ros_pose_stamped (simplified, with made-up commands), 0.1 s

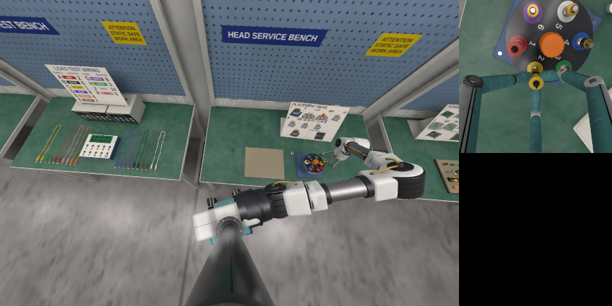R 173 -767 146, 3 -1 -100, 93 -38 3, 12, tips 0 -12 199, 11 6 199, -11 7 199. Base. Camera 27 -29 1180, 35 -9 -93, -26 -96 -1
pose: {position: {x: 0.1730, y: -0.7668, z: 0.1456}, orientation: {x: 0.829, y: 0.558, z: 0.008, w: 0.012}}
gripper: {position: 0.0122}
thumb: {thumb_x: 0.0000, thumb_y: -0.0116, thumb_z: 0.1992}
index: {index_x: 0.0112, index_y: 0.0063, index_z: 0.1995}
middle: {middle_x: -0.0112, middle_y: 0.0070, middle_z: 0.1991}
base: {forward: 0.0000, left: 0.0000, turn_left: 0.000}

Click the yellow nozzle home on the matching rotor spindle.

pose: {position: {x: 0.1729, y: -0.7671, z: 0.1412}, orientation: {x: 0.830, y: 0.558, z: 0.008, w: 0.012}}
gripper: {position: 0.0000}
thumb: {thumb_x: 0.0000, thumb_y: -0.0047, thumb_z: 0.1971}
index: {index_x: 0.0008, index_y: 0.0008, index_z: 0.1960}
middle: {middle_x: -0.0005, middle_y: 0.0008, middle_z: 0.1951}
base: {forward: 0.0000, left: -0.0001, turn_left: 0.000}
